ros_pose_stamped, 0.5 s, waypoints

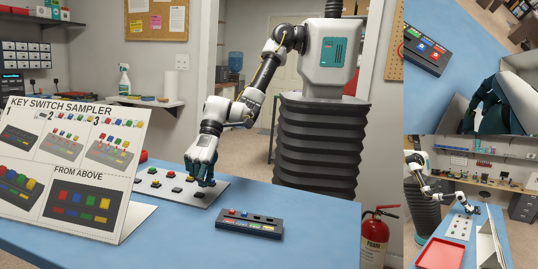R 542 -408 898, 0 0 -100, 97 -26 0, 4, tips 18 32 107, 18 58 108, 7 45 63, -10 41 57, -21 41 52. Base. Camera 1339 -319 1234, -96 -13 -23, -14 99 4
pose: {position: {x: 0.5422, y: -0.4081, z: 0.8976}, orientation: {x: -0.794, y: -0.608, z: -0.001, w: 0.001}}
gripper: {position: 0.0038}
thumb: {thumb_x: 0.0178, thumb_y: 0.0325, thumb_z: 0.1070}
index: {index_x: 0.0183, index_y: 0.0580, index_z: 0.1082}
middle: {middle_x: 0.0068, middle_y: 0.0447, middle_z: 0.0631}
ring: {ring_x: -0.0100, ring_y: 0.0412, ring_z: 0.0571}
little: {little_x: -0.0213, little_y: 0.0408, little_z: 0.0516}
base: {forward: 0.0000, left: 0.0000, turn_left: 0.000}

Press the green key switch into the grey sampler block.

pose: {position: {x: 0.6078, y: -0.3233, z: 0.9212}, orientation: {x: -0.795, y: -0.607, z: 0.000, w: 0.001}}
gripper: {position: 0.0000}
thumb: {thumb_x: 0.0181, thumb_y: 0.0368, thumb_z: 0.1036}
index: {index_x: 0.0193, index_y: 0.0512, index_z: 0.1048}
middle: {middle_x: 0.0068, middle_y: 0.0449, middle_z: 0.0627}
ring: {ring_x: -0.0104, ring_y: 0.0415, ring_z: 0.0569}
little: {little_x: -0.0210, little_y: 0.0410, little_z: 0.0513}
base: {forward: -0.0002, left: -0.0003, turn_left: 0.000}
